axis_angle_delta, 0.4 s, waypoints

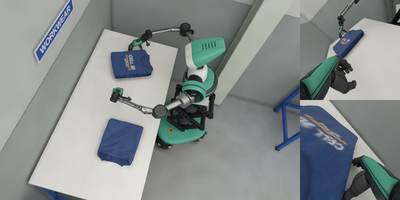R 616 -282 850, 0 0 -100, 93 36 0, 96, tips 13 -13 123, 21 106 124, 4 106 126, -13 107 122, -28 101 104. L 593 311 946, 0 -8 -100, -9 99 -8, 30, tips 15 -24 124, 21 -69 125, 4 -70 125, -13 -69 122, -27 -71 110. Base. Camera 327 1316 2623, 2 -53 -85, -97 -23 12

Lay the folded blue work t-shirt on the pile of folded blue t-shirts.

right position: -0.8 1.8 0.0; rotation: 0.03 0.00 -1.00 2.4; thumb: 0.2 0.0 0.0; index: 0.0 -0.1 0.0; middle: 0.0 0.0 0.0; ring: 0.0 0.0 0.0; little: -0.1 0.3 -0.2
left gripper: 3.0; thumb: 0.0 0.1 0.0; index: 0.0 0.0 0.0; middle: 0.0 0.0 0.0; ring: 0.0 0.0 0.0; little: 0.0 0.0 0.0
base: 0.0 0.0 0.0
